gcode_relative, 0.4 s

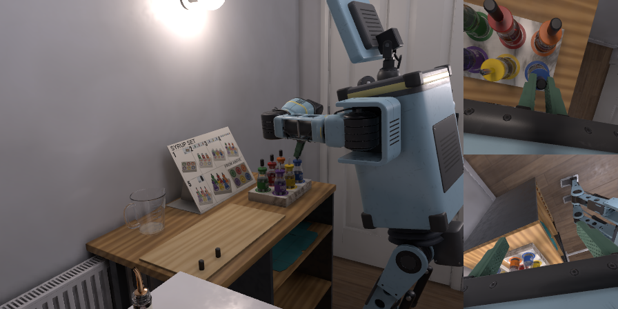R 311 -393 1095, 2 25 -97, -100 8 0, 110. L 455 -98 1027, 32 3 -95, 13 -99 1, 15. Base. Camera -428 1278 1470, 66 -71 -26, -74 -67 -5

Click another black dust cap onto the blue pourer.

T2 G91 G1 X0.3 Y0.0 Z5.2 A-0.1 B0.1 C0.0 S0.0
